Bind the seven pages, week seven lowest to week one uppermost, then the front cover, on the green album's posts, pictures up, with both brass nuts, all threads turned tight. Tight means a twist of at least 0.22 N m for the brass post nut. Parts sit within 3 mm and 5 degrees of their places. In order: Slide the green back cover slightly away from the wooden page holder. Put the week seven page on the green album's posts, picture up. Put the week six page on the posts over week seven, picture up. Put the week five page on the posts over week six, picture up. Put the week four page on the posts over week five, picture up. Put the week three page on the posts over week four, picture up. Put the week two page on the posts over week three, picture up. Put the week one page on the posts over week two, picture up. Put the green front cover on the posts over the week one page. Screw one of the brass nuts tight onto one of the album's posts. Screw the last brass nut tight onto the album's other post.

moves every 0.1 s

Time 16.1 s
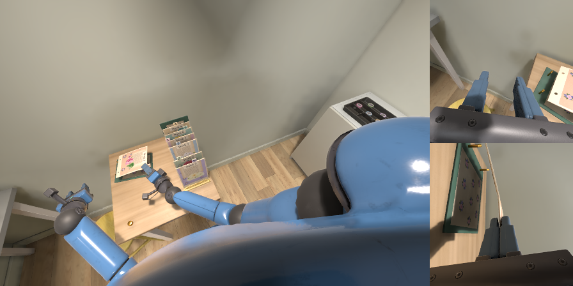C557 R415687335427510567482402495006e527653266 L357675302445556561576505564041e451656218

R501503500
hold
hold
hold
R496500498500501500500
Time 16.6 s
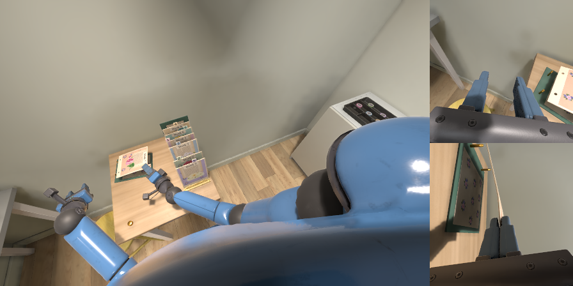C557 R415687335426510567481402495006e527653266 L357675302445556561576505564041e451656218

R491500497
R488500498
R488500498
R491502498
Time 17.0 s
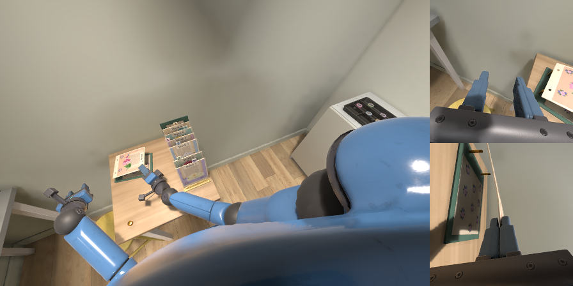C557 R411688334427510568481402495006e522652267 L357675302445556561576505564041e451656218

R494502499
R498503500
R500504500
R500504500
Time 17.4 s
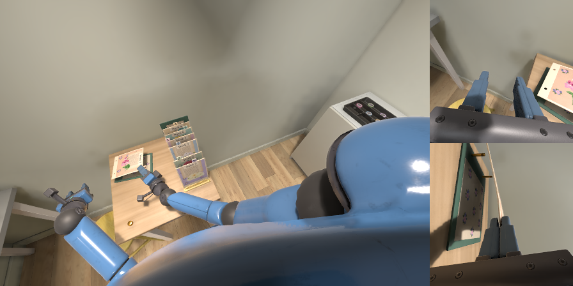C557 R409689334427510568481402495006e520651268 L357675302445556561576505564041e451656218

R500504500
R500504500
R500503500
R501501499
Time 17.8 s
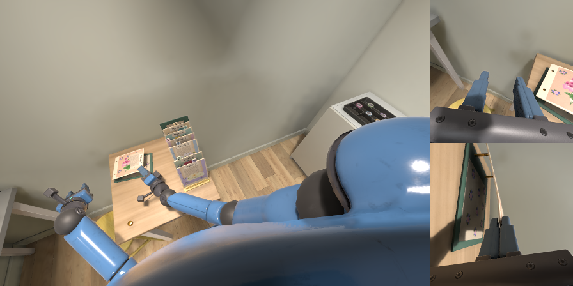C557 R409691334427510568481402495006e519650268 L357675302445556561576505564041e451656218

R501501499
hold
R500500501
hold
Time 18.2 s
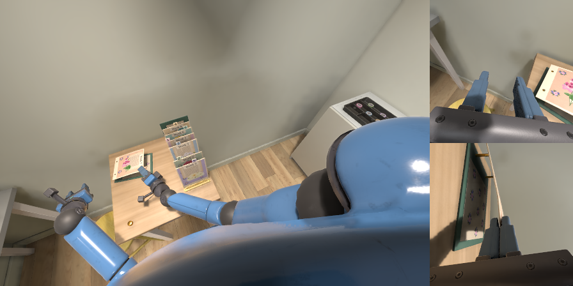C557 R409691334427510568481402495006e519650268 L357675302445556561576505564041e451656218

R500501501
R500502501
R500502500
R500504499
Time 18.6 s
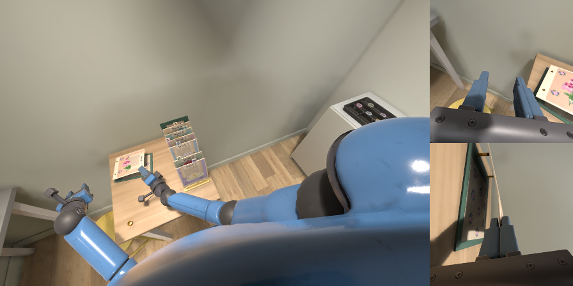C557 R409692334427510567481402495006e519650269 L357675302445556561576505564041e451656218

R500507499
R500507499
R500506500
R500504500
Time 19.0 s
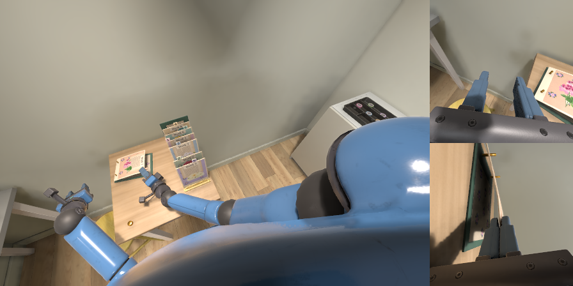C557 R409695334427510568481402495006e517649269 L357675302445556561576505564041e451656218

hold
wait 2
R500500500500500500514
hold
hold
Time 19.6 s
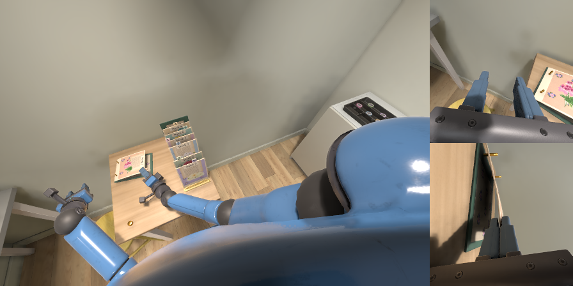C557 R409695334427510568481402495006e516649270 L357675302445556561576505564041e451656218

hold
hold
hold
R501500500499501499500
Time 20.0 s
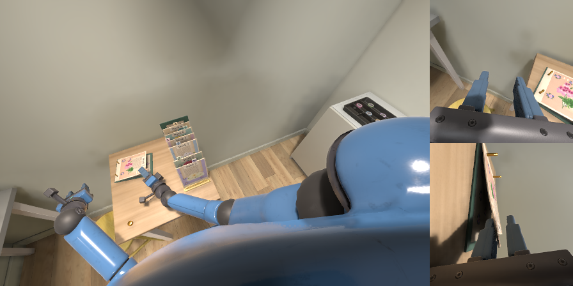C557 R409696334427511568481402495020e516649270 L357675302445556561576505564041e451656218

R501501501
R502502502497501498500
R503503503495503497500
R503504503493503496500
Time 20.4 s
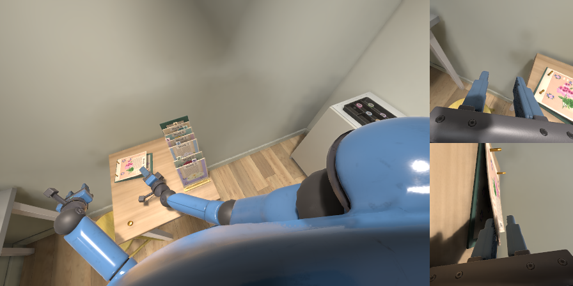C557 R410697335430517569477403502020e517650269 L357675302445556561576505564041e451656218

R502505502491502496500
R503505502490502496500
R502505501489502495500
R502505498488502495500
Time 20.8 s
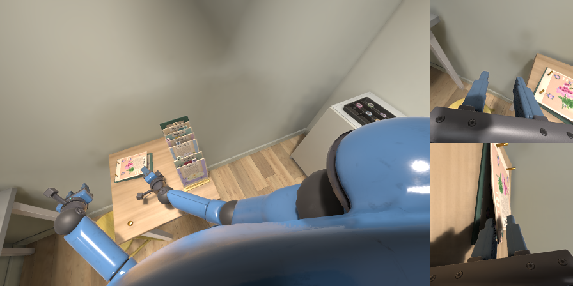C557 R411699336434533567471406518020e519650269 L357675302445556561576505564041e451656218

R504506496489501495500
R507506495491500496500
R510504494492499497500
R512501493494499498500
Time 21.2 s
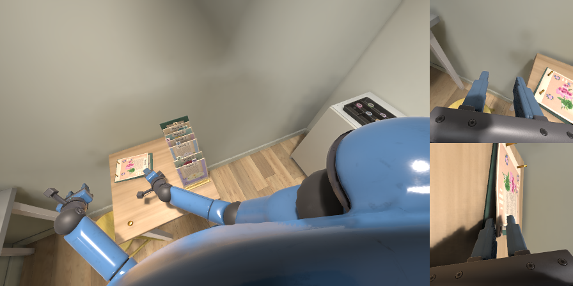C557 R414701333435545562467411530020e522652268 L357675302445556561576505564041e451656218

R514497493497499499500
R513490496
R511482498502499500500
R505473502506499501500
